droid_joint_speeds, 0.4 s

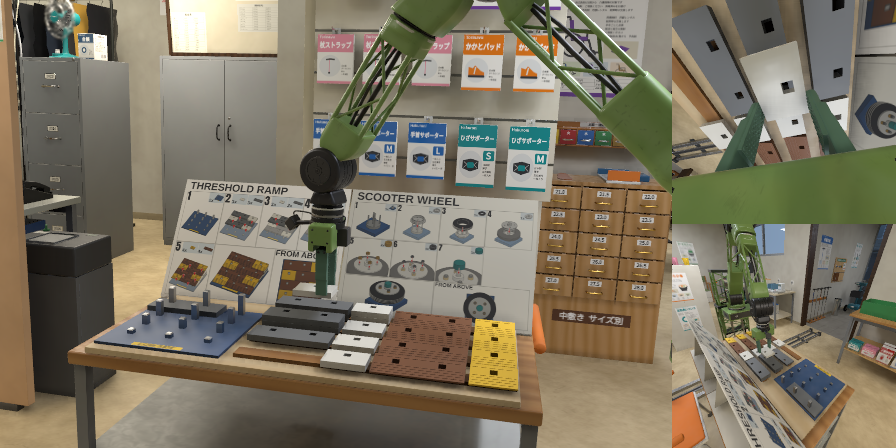R joints 12 42 107 0 31 -12, 816 -161 99, 0 0 -100, 1 -100 0, 55. Torso joints 586. Base. Camera 491 1097 478, 23 -95 -19, -97 -24 3

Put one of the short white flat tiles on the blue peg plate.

[-0.03, 0.22, -0.61, 0.00, 0.38, 0.03, 0.57, 0.000, 0.000, 0.000, 0.000]
